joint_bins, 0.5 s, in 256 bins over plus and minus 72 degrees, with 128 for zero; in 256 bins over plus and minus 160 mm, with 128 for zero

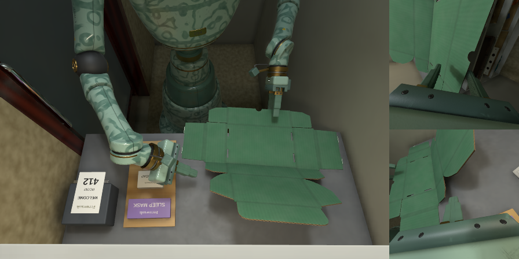R joints 36 22 -25 72 91 -75 -35, 575 -148 922, 34 68 -65, 89 -45 -1, 0. L joints -4 31 -27 112 18 -46 -56, 433 186 866, 75 -27 -61, -57 21 -79, 62. Torso joints 415. Base. Camera 761 -179 1597, -42 10 -90, 28 96 -2

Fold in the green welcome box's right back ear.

131 124 123 124 120 128 133 0 139 125 122 114 130 133 124 59 128 128 128 128
